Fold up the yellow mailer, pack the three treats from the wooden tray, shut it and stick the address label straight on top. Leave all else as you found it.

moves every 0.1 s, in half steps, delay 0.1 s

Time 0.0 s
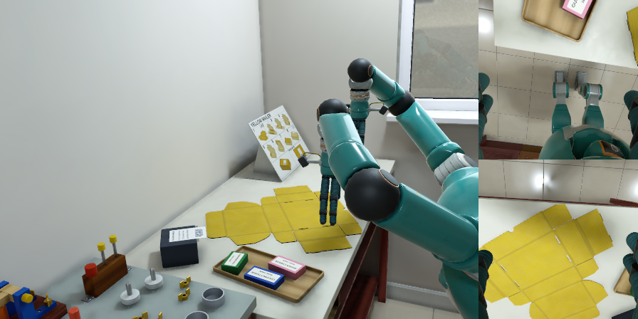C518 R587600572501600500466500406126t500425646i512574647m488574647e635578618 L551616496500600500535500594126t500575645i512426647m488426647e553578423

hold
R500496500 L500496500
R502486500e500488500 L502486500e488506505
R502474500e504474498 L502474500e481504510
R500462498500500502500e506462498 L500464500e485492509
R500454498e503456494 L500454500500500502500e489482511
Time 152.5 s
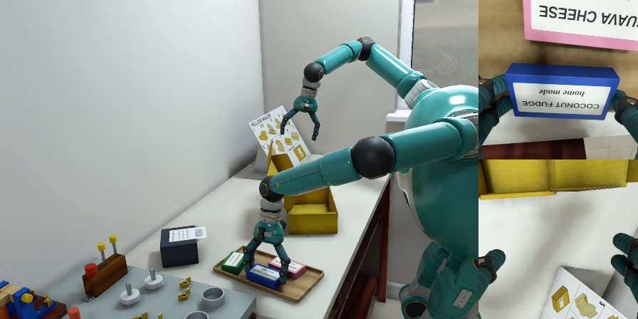C518 R549606644474597502404474508106t500438646i512561647m488561647e622535688 L508666507487598484578500438092t500558646i512448647m488448647e568578474

L500458500e506474496
L500460500e506474496
L500474500
L500488500
hold
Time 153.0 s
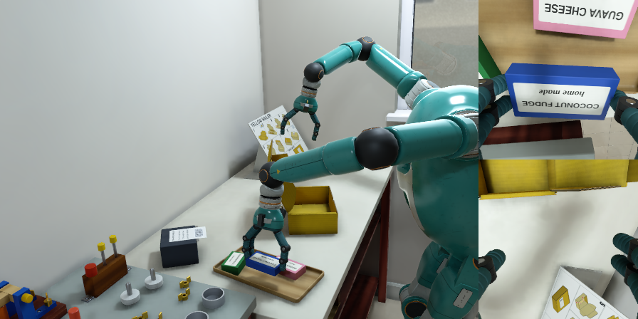C518 R549606645474597502404474508106t500438646i512561647m488561647e622535688 L508657507487598484578500437092t500558646i512448647m488448647e570572473

hold
L508488527500506500500
L517476557500514500500
L529466580500522500500
L539464587500524500500
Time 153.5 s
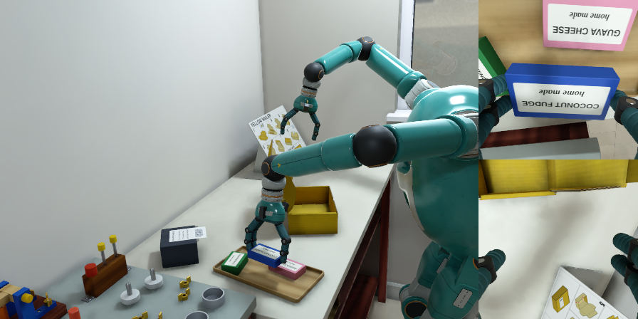C518 R549606644474597502404474508106t500438646i512561647m488561647e622535688 L510654515486598485574500432092t500558646i512448647m488448647e569571474

L548466592500526500500e490476525
L554470590500528500500e490476527
L565480583500530498500e492482523
L575488576500530498500e494488519
L587496559500528498500e497490510
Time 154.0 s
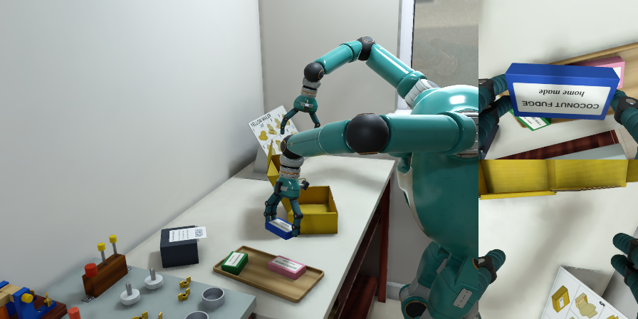C518 R549606645474597502404474508106t500438646i512561647m488561647e622535688 L525647538482598488554500416092t500558646i512448647m488448647e567566480

L596496546502524500500e500490504
L601500536500524500500e500492502
L599500538500524498500e495494512
L583500555500528498500e485498533
L560500575500532498500e477502558
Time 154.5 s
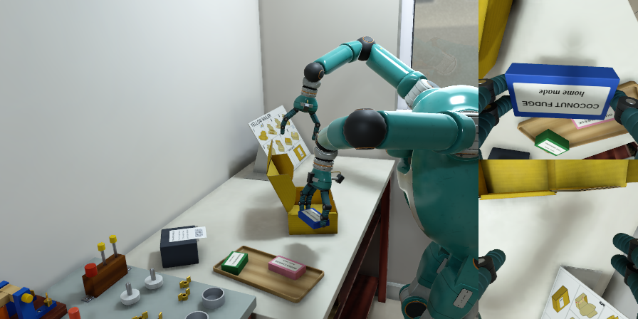C518 R549606644474597502404474508106t500438646i512561647m488561647e622535688 L550646550480598493532500405092t500558646i512448647m488448647e566564482

L536498591500534500500e472504577
L517498603500534500500e475506588
L509500608500532498500e478508594
L505496608500530500500e486506596
L505502606500524500500e490512595
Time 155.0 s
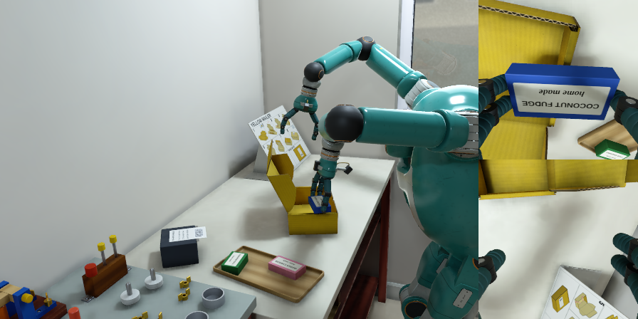C518 R549606645474597502404474508106t500438646i512561647m488561647e622535688 L557646576479598499502500400092t500558646i512448647m488448647e560565503

L495500605502518500500e497512591
L469516591e500522578
L444532571
L434548548500500502500
L439552533
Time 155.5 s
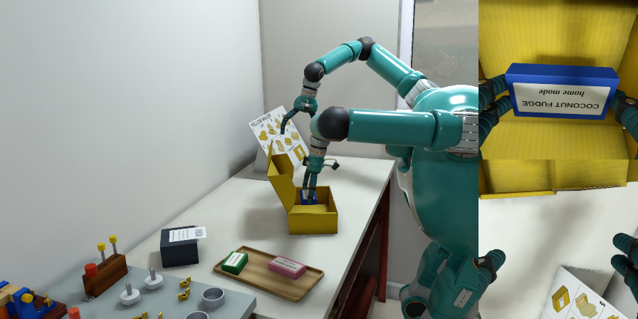C518 R549606645474597502404474508106t500438646i512561647m488561647e622535688 L550651600480598501491500400092t500558646i512448647m488448647e559570526

L463550515
L486546503
L498540498
L500540498
L500538500
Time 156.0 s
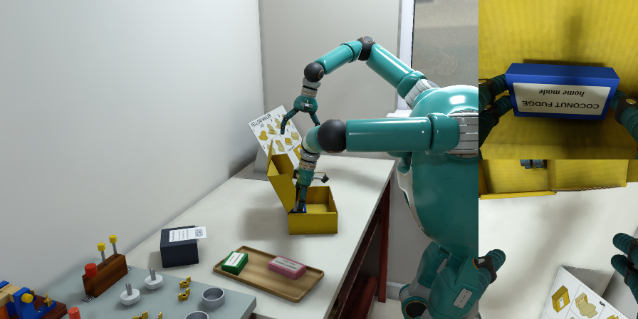C518 R549606644474597502404474508106t500438646i512561647m488561647e622535688 L544664603480598502491500400092t500558646i512448647m488448647e559580532

L498536498
L500522500
Le500498504
L502502500
hold
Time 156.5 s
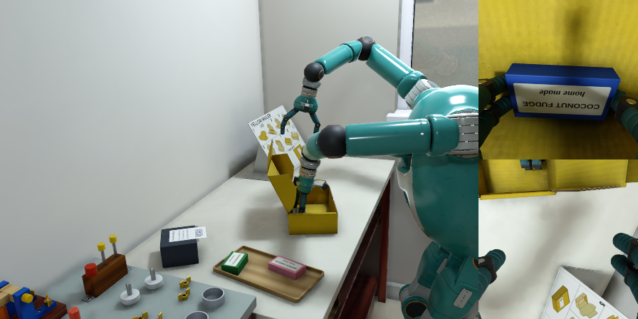C518 R549606644474597502404474508106t500438646i512561647m488561647e622535688 L544670603479598502492500400092t500558646i512449647m488449647e559584532

L500498500500500500500
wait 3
L500500500t500491501i500506500m500506500
Lt500496500i500503500m500503500
Lt500501500i500499500m500499500
Lt500502500i500498500m500498500
Lt500503500i500497500m500497500
Lt500503500i500496500m500496500
Lt500506500i500492500m500492500
Lt500502500
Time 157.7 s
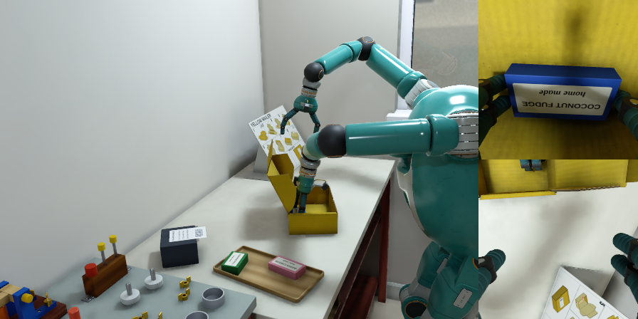C518 R549606645474597502404474508106t500438646i512561647m488561647e622535688 L544670603479598502491500400101t500563645i512444647m488445647e559584532

hold
Lt500498500
Lt500498500
L500484500
L502462500
L514442497
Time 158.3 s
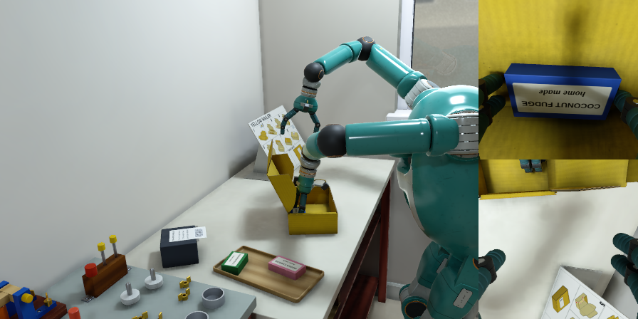C518 R549606645474597502404474508106t500438646i512561647m488561647e622535688 L544669603479598502491500400107t500563645i512439647m488439647e559583532

L530432494
L547430480
L559432465e499444464
L551444438
L533460411
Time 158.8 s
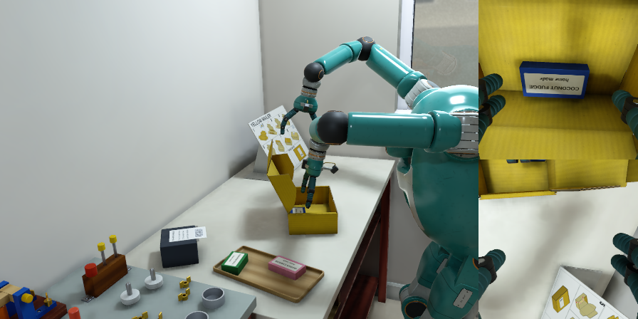C518 R549606645474597502404474508106t500438646i512561647m488561647e622535688 L553651599479598502491500400107t500563645i512439647m488439647e558571526

L515482394500496498500
L505492389500490498500
L499498390498476498500e514486403
L497500390498462498500e521486410
L493502390500454498500e525490412
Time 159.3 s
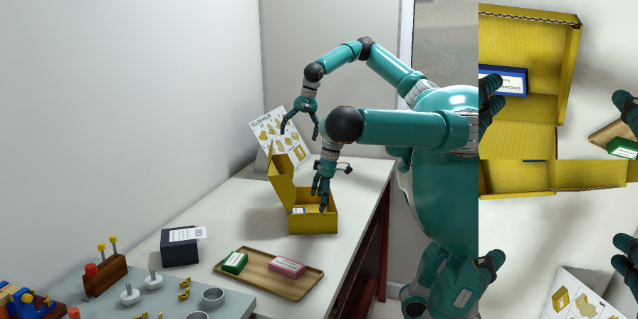C518 R549606644474597502404474508106t500438646i512561647m488561647e622535688 L557646572479598500500500400107t500563645i512439647m488439647e560565501

L489504391500452498500
L475508394500452498500
L458508401500454500500
L440514409498458500500
L429520418498462500500
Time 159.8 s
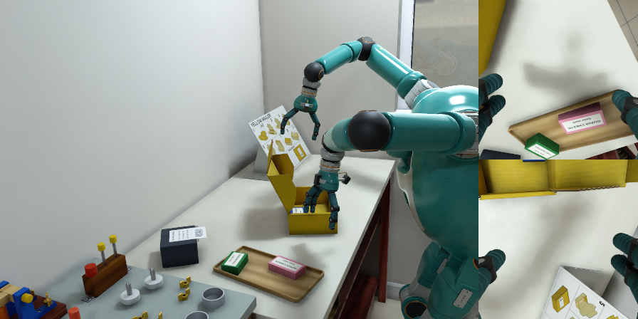C518 R549606644474597502404474508106t500438646i512561647m488561647e622535689 L551647543481598492542501409107t500563645i512439647m488439647e568564477

L420522426500462500500e516506475
L416522433500464500500
L425518446500470502500
L440520459498476502500
L462510477498486502500
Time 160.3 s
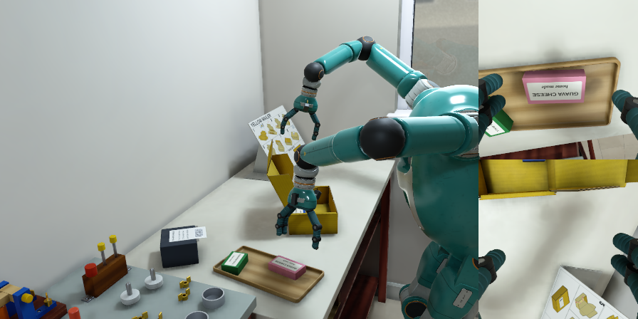C518 R549606645474597502404474508106t500438646i512561647m488561647e622535688 L532653524486598486570500428107t500563645i512439647m488439647e572567471

hold
L498500500
hold
Lt500502500i500497500m500497500
L493516493t500507500i500493500m500493500
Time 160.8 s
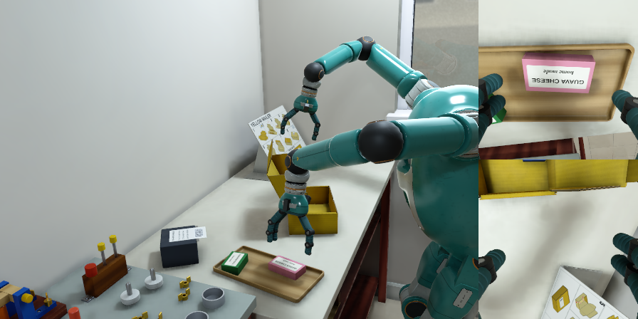C518 R549606645474597502404474508106t500438646i512561647m488561647e622535688 L527654521486598484574500433107t500563645i512439647m488439647e571568471

L487536485
L489544485
L493540491
L496534496
L500532500
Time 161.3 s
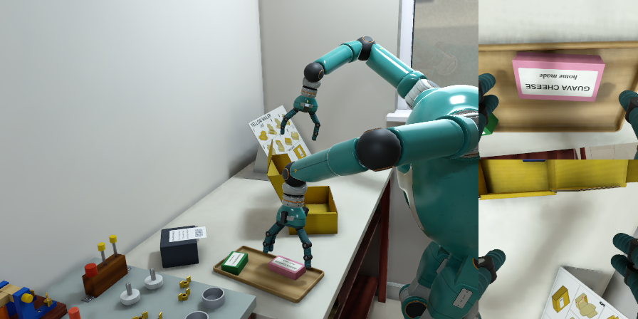C518 R549606645474597502404474508106t500438646i512561647m488561647e622535688 L524663518486598484574500433121t500570645i512432646m488432647e571573471

L500532500
L500530498
L500520500
hold
hold
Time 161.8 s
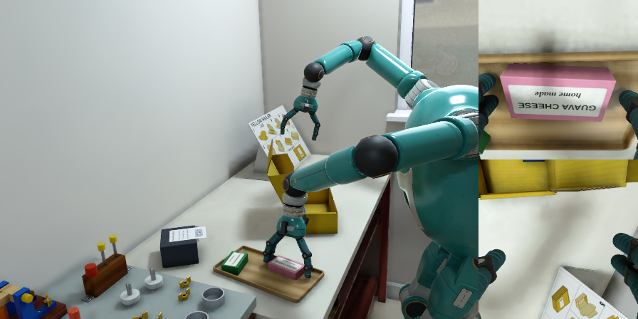C518 R549606645474597502404474508106t500438646i512561647m488561647e622535688 L524670518486598484574500433121t500570645i512432646m488432647e569577473

hold
Lt500492500i500507500m500507500
Lt500487500i500512500m500512500
Lt500488500i500512500m500512500
Lt500492500i500512500m500511500
Li500511500m500511500
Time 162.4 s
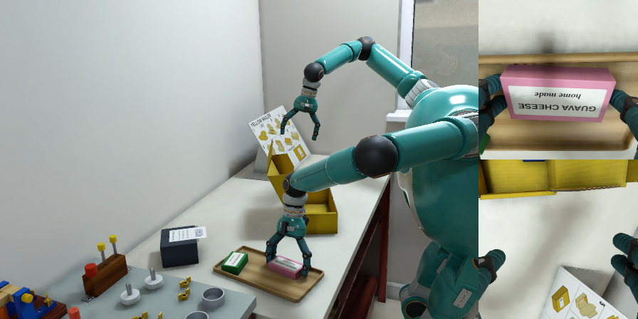C518 R549606645474597502404474508106t500438646i512561647m488561647e622535688 L524670518486598484574500433097t500558646i512443647m488443647e569577473

Lt500496500i500500501m500501500
Lt500504500i500501500m500501500
Lt500499501i500503500m500502500
Lt500495502i500509501m500507501
Li500508501m500507501
Lt500490500i500512500m500511500
hold
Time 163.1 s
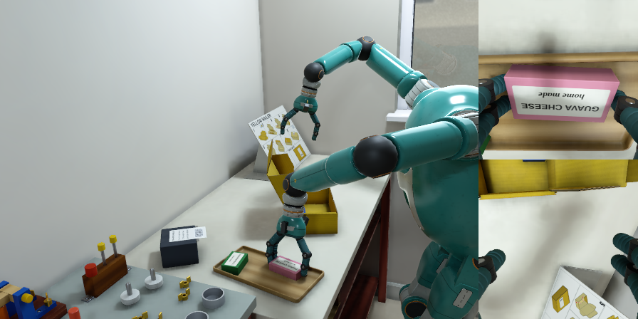C518 R549606645474597502404474508106t500438646i512561647m488561647e622535688 L524670519486598484574500433092t500558647i512448647m488448647e569577473

L500496498t500490500e500490500
L500480500i500509500m500508500
L500464500i500508500
L500454502
L500454500
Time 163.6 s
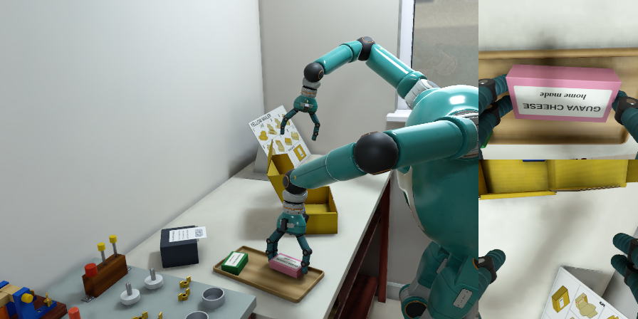C518 R549606645474597502404474508106t500438646i512561647m488561647e622535688 L524666518486598484574500433091t500558646i512450647m488450647e570574472

L500458502
L500468502
L500482500
hold
hold
